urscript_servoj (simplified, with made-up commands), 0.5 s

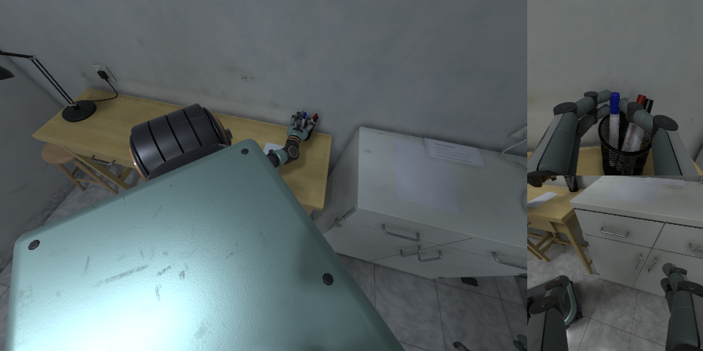R joints -2 46 89 96 -67 13, 497 -328 147, 37 70 -61, 90 -44 4, 126, tips 0 -75 146, 12 74 147, -12 74 147. L joints 1 22 70 85 35 31, 581 547 127, 79 61 0, 61 -79 -1, 9, tips 0 13 145, 12 -13 147, -12 -13 147. Torso joints 746. Camera 86 58 741, 25 44 -86, 87 -50 0
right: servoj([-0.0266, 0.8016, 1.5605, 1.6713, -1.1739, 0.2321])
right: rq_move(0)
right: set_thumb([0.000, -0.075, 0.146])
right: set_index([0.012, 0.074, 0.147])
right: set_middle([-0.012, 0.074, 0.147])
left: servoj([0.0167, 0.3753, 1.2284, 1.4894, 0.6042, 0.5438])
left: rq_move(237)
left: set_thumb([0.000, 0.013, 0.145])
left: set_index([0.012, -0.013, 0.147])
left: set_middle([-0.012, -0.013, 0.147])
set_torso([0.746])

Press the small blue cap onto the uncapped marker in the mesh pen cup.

left: servoj([0.0189, 0.3690, 1.2173, 1.4698, 0.6071, 0.5601])
left: rq_move(255)
left: set_thumb([0.000, -0.007, 0.136])
left: set_index([0.012, 0.003, 0.140])
left: set_middle([-0.012, 0.004, 0.139])
